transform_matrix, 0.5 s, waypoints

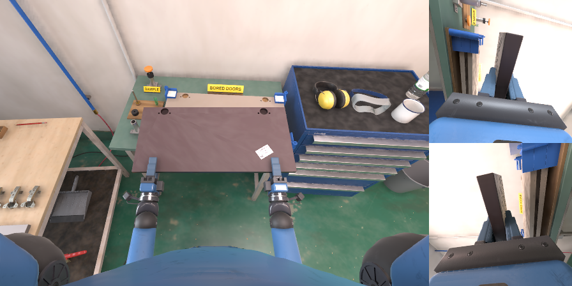R 467 -232 1000, 99 -1 15, 15 1 -99, 23. L 467 237 1000, 99 -1 15, -15 -1 99, 23. Base. Head 0 57. Camera 106 1 1703, 54 0 -84, 0 -100 0
right matrix: -0.004 0.150 0.989 0.467 -1.000 0.006 -0.006 -0.232 -0.007 -0.989 0.150 1.000; gripper: 0.023
left matrix: 0.005 -0.149 0.989 0.467 1.000 -0.011 -0.007 0.237 0.012 0.989 0.149 1.000; gripper: 0.023
base: 0.000 0.000 0.000
head: 0.000 0.998

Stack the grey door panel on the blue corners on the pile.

right matrix: -0.002 0.190 0.982 0.464 -1.000 0.024 -0.006 -0.233 -0.025 -0.982 0.190 1.005; gripper: 0.000
left matrix: -0.004 -0.185 0.983 0.464 0.999 -0.038 -0.003 0.237 0.038 0.982 0.185 1.005; gripper: 0.000
base: 0.013 0.007 -0.066
